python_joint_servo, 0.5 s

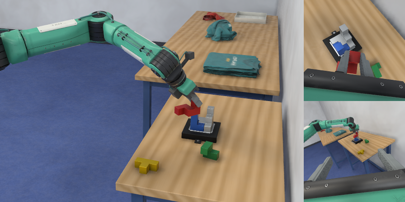R joints 24 43 13 134 -75 69 -9, 446 -214 1186, 38 92 -13, 92 -39 -8, 110. L joints 103 51 -109 85 59 -81 -89, 738 477 1006, 38 52 -76, 80 -60 -1, 24. Torso joints 601. Base. Camera 1067 -766 1560, -34 85 -40, 93 37 1
right.servo_j([0.416, 0.744, 0.228, 2.347, -1.313, 1.205, -0.157])
right.gripper.move(0.110)
left.servo_j([1.802, 0.884, -1.905, 1.478, 1.022, -1.411, -1.553])
left.gripper.move(0.024)
torso.move(0.601)
base.move(0.000, 0.000, 0.000)

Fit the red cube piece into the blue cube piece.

right.servo_j([0.419, 0.745, 0.227, 2.346, -1.313, 1.205, -0.154])
left.servo_j([1.796, 1.062, -1.877, 1.427, 1.178, -0.956, -2.286])
left.gripper.move(0.000)
torso.move(0.600)
